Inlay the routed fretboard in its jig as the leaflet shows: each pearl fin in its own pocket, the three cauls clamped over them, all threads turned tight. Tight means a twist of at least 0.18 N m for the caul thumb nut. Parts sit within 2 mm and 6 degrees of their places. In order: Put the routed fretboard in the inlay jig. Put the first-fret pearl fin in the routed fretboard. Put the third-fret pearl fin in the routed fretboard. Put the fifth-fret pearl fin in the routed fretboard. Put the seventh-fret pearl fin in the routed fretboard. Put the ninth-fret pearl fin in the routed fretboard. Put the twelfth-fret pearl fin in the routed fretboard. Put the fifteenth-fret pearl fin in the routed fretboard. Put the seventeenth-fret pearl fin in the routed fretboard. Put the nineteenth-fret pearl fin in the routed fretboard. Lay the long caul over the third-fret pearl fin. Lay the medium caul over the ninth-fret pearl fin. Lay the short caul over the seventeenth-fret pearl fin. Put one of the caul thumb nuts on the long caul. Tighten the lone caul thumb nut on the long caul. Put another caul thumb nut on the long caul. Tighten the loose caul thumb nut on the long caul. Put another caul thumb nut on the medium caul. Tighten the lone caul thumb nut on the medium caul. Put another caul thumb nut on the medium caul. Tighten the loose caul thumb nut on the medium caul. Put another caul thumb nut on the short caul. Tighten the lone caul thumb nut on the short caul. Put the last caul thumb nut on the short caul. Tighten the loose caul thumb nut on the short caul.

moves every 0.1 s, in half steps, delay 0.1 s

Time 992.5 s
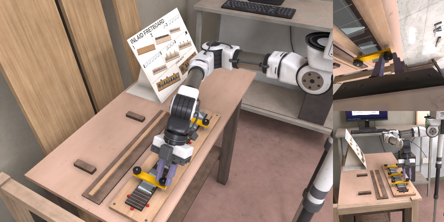C538 R492675386474588460583499444023e540628493

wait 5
R500502500500500500511
hold
hold
hold
R498500499505500498500
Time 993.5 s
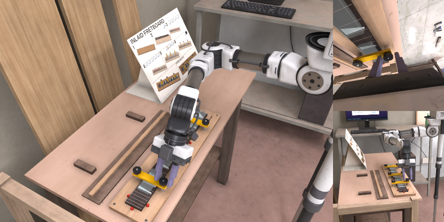C538 R492676386474588460583499444034e540628493

R498502499515502491500
R499502502522502483500
R499502502528502479500
R499502502531502478500
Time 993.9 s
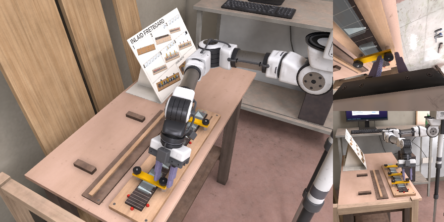C538 R492676386482594471582499443034e536624489

R502502501533502479500e462472435
R502502501530502480500
R502500501525502482500
R501500503518502488500
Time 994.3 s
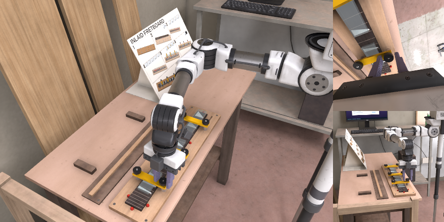C538 R492676386497600494582499442034e529617475

R499500502509500495500
hold
R500500500
hold
hold
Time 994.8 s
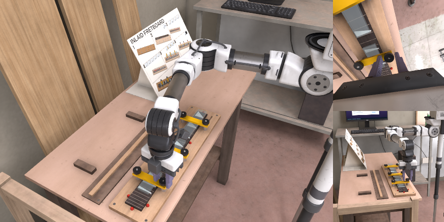C538 R492676386500600500582500442034e527615470

hold
R500500500500500500466
R503502499
hold
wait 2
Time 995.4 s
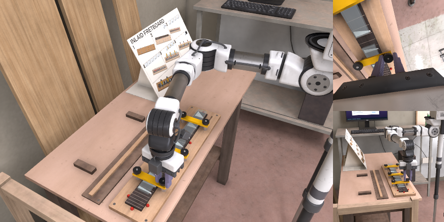C538 R492677386500600500582500442024e527615470

hold
hold
R500502500500508500500
R500502500500550500500
R500504500500594500500
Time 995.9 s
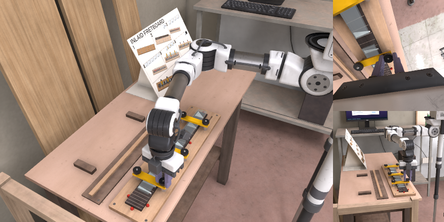C538 R492677386500600500577500437023e527615470

R500504500500614500500
R500504500498618499500
R500504500498618499500
R500502500500618500500
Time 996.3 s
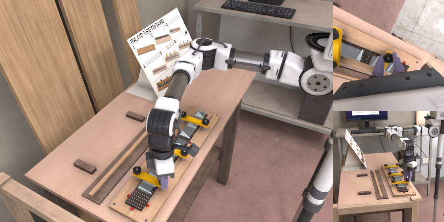C538 R492677386500600499504499400023e527615470

R501502498500618500500
R501502498500618500500
R501502498500618500500
R501502498498618499500e500504500
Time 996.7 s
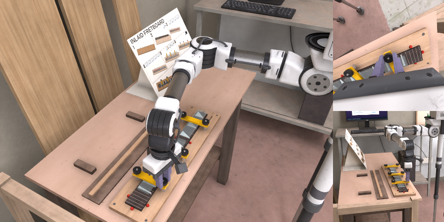C538 R492677386500600500426500433023e527613470

R501502498498618499500
R501502498500620500500
R501502498500620500500
R501502498498618499500
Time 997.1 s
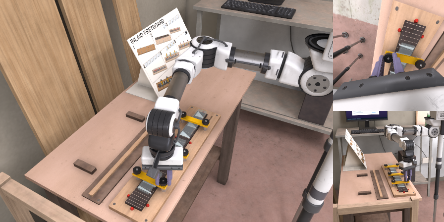C538 R493677386500600500401500516023e527613470

R499502497499618502500
R499502497500618500500
R499502497498618499500e500500500
R498502499499618502500
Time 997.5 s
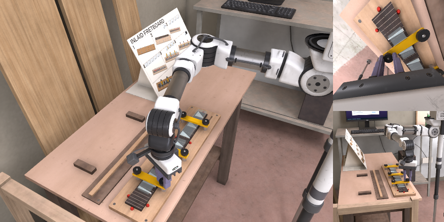C538 R493677386501600500449500586023e527611470

R498502499499618502500
R498502499500620500500
R498502499500620500500
R498502499499618502500e500498500
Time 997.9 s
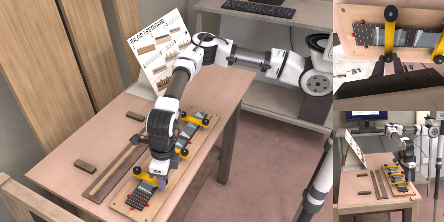C538 R493677386501600500535500594023e527610469

R500502500500618500500
R500502500500618500500
R500502500499618502500
R500502500500610500500
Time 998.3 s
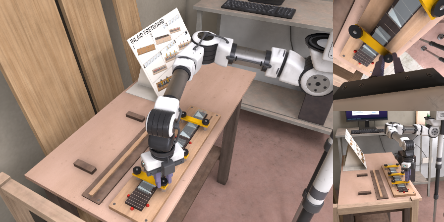C538 R493677386500600500594500533023e527608469

R500502500500570500500
R500502500500526500500
hold
hold
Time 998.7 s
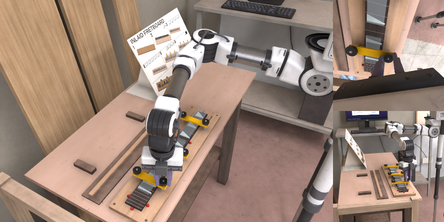C538 R492677386500600500600500491023e527607469

R500502500500496500510
R500502500500488500509
R500502500500474500500
R500500500500456500500
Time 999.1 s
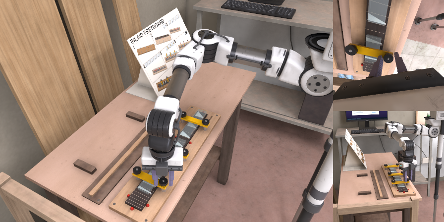C538 R493677386500600500600500497033e527607469

R500498500500424500500
R500500500500394500500
R500500500500382500500
R500500500500380500500
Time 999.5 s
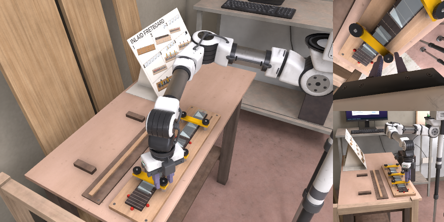C538 R493677386501600500583500556032e527608469

R500500500500380500500
R500500500500380500500
R500500500500380500500e499514502
R500500500500380500500
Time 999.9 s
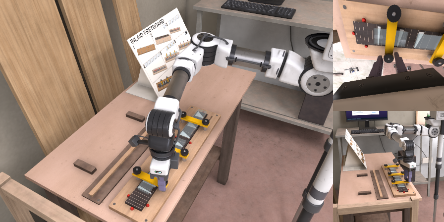C538 R493677386501600500508500600032e527610469

R500500500499380502500
R500500500499380502500
R500500500500380500500
R500500500500380500500
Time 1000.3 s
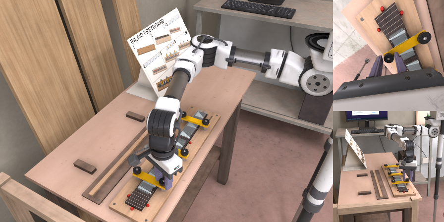C538 R493677386500600499427500568032e527612470

R500500500500380500500
R500500500500380500500
R500500500502380501500
R500500500502380501500
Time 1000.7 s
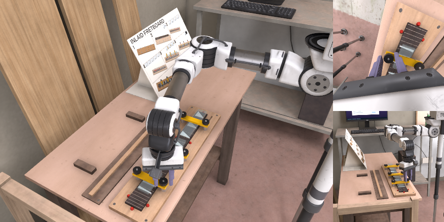C538 R493677386500600499401500486032e527613470

R500500500500380500500e500510500
R498500499500380500500
R500500500500380500500
R500498500500378500500
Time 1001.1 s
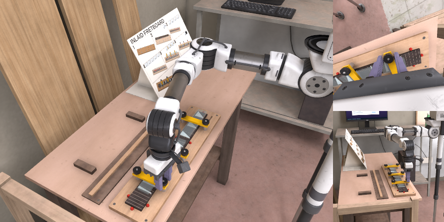C538 R492677386500600499450499414032e527614470

R500500500500378500500
R500500500502380501500
R500500500502380501500
R500500500500388500500
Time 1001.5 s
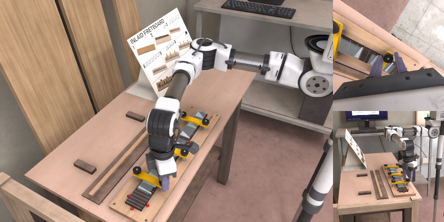C538 R493677386500600499537499407032e527615470

R500500500500430500500
hold
R500500500500496500500
hold
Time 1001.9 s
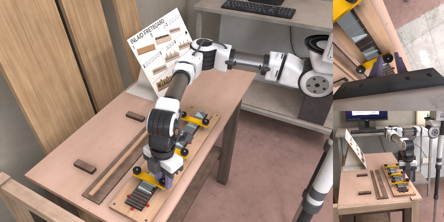C538 R493677386500600499572499430032e527615470

hold
R500500500500504500482
R500500500500510500500
R500500500500526500500
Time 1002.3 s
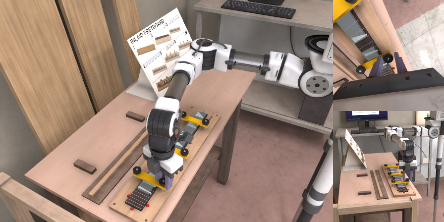C538 R493677386500600499571499429032e527615470

R500500500500544500500
R500500500500576500500
R500500500500604500500
R500500500500616500500
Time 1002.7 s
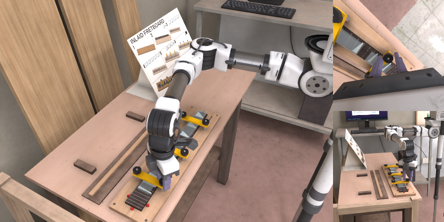C538 R492677386500600499533499406032e527614470

R500500500500620500500
R501500498498620499500
R501500498498620499500
R500500500498620499500
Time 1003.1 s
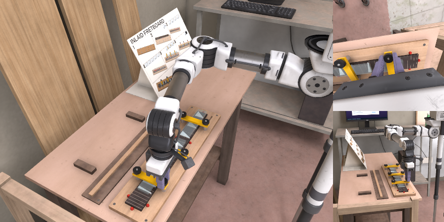C538 R493677386500600500448500415024e527613470

R500500500500620500500
R500500500500620500500e500500500
R500500500500622500500
R500500500500622500500
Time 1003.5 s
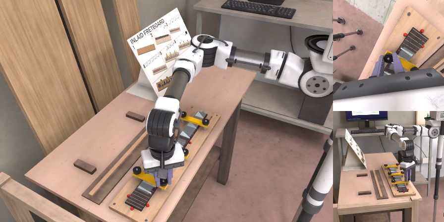C538 R492677386500600500401500488023e527612470

R500500500500620500500
R500500500500620500500
R500500500500620500500
R500500500500620500500
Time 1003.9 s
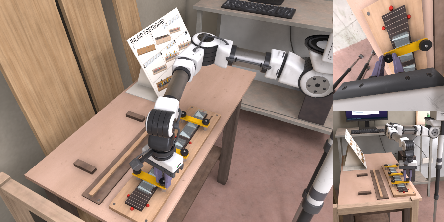C538 R492677386501600500429501570023e527610469

R500500500500620500500
R500500500500620500500
R500500500500620500500
R500500500500620500500
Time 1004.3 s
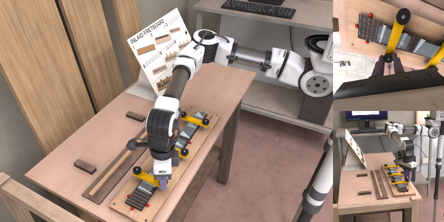C538 R492677386501600499511501599023e527607469

R500500500500620500500
R500500500500620500500e501492498
R500500500500622500500
R500500500500622500500
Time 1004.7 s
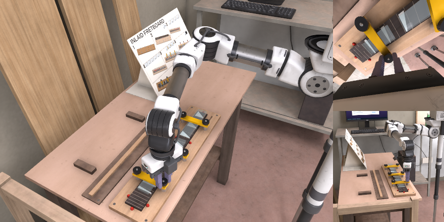C538 R492677386500600499584500554023e528605469

R500500500500612500500
R500500500500570500500
R500500500500526500500
hold
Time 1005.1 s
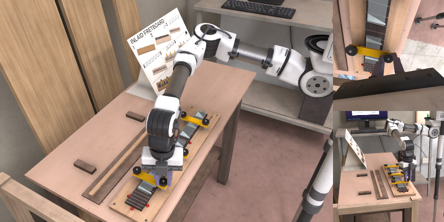C538 R492677386500600499600500492023e528602468

hold
R500500500500496500510
R500500500500488500509
R500500500500474500500
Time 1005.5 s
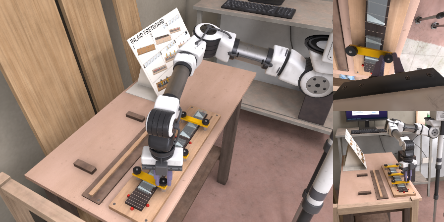C538 R492677386500600499600500493023e528602468

R500500500500456500500
R500500500500424500500
R500500500500396500500
R500500500500384500500
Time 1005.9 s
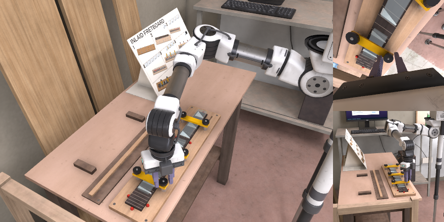C538 R493677386500600499593500537032e528603468

R500500500500380500500
R500500500500380500500
R500500500500380500500
R500500500499380502500
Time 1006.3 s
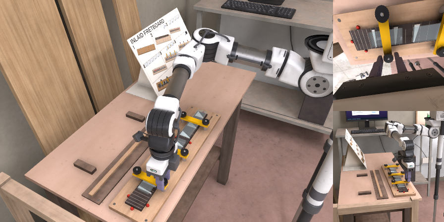C538 R493677386501600499530500595032e528606469

R500500500499380502500
R500500500500380500500
R500500500502380501500
R500500500500380500500
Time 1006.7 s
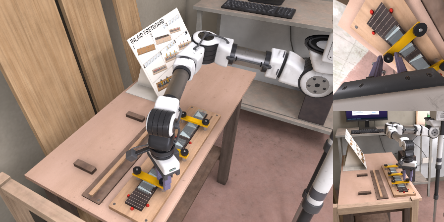C538 R492677386500600499444501583032e527608470

R501500498500380500500
R498500499500380500500
R500500500500378500500
R500500500500380500500
